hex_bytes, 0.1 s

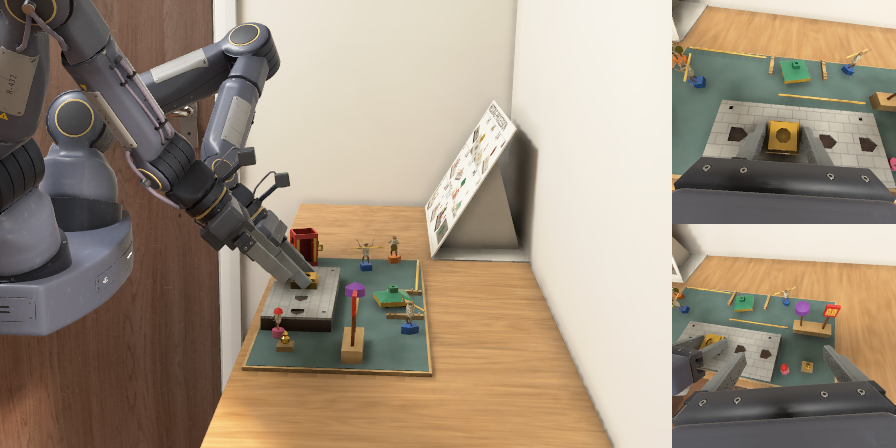R -86 420 1357, 69 71 14, 20 0 -98, 110. L -48 500 1540, 69 72 -5, -6 -1 -100, 52. Base. Camera 550, 0 26 97, 100 -1 0

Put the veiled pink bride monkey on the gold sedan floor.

7C67FE8318167397DA5D17FA7FB772800800800871800800800
